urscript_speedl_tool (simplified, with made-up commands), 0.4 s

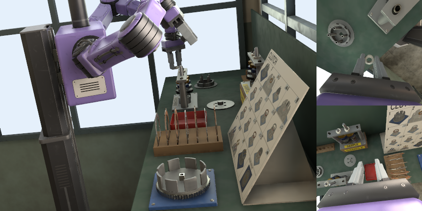R 85 216 1347, 53 84 -5, -9 0 -100, 34. L 28 404 1820, 0 100 1, -91 1 -42, 27. Base. Camera 1341, -4 30 95, 99 13 0

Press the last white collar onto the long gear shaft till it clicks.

right: speedl(in_tool([0.000, 0.000, 0.000, 0.00, 0.00, 0.00]), a=5)
right: rq_move(163)
left: speedl(in_tool([0.191, 0.073, -0.095, 0.00, 0.00, 0.00]), a=5)
left: rq_move(254)
set_base([0.000, 0.000, 0.000])
